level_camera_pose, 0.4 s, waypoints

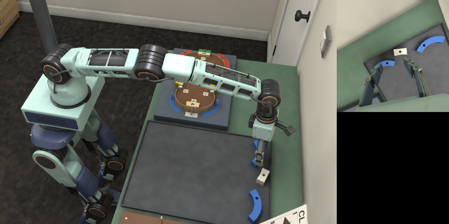R 325 1044 740, 11 99 -4, -40 1 -92, 70. Base. Camera 1150, 0 75 66, 100 0 0
R581761435511599496460501408070 B500500500

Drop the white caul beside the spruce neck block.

R584767424512599496449503414070
